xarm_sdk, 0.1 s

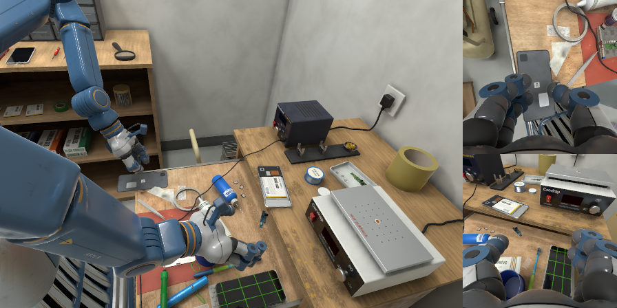R 587 -194 179, 88 22 -42, 24 -97 0, 85, tips 0 -55 116, 15 53 117, -16 53 117. L 378 162 73, 43 -26 -87, -12 -97 23, 18, tips 0 21 116, 15 -20 117, -15 -20 118. Camera 450 -478 660, 25 71 -66, 96 -26 8
right.set_servo_cartesian([587.5, -194.1, 178.7, 179.5, -64.9, 14.6])
right.set_gripper_position(634)
right.move_thumb(0.0, -54.8, 115.8)
right.move_index(15.3, 53.1, 117.1)
right.move_middle(-15.5, 53.4, 117.3)
left.set_servo_cartesian([378.2, 161.8, 72.8, 165.4, -26.5, -0.5])
left.set_gripper_position(136)
left.move_thumb(0.0, 21.1, 115.8)
left.move_index(15.2, -19.9, 117.5)
left.move_middle(-15.2, -19.7, 117.5)

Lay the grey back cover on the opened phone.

right.set_gripper_position(635)
right.move_thumb(0.0, -54.9, 115.7)
right.move_index(15.3, 53.3, 117.1)
right.move_middle(-15.4, 53.4, 117.3)
left.set_servo_cartesian([374.9, 168.0, 72.5, 160.7, -24.8, 0.6])
left.set_gripper_position(138)
left.move_thumb(0.0, 20.8, 115.3)
left.move_index(15.2, -19.9, 117.0)
left.move_middle(-15.9, -19.5, 117.1)
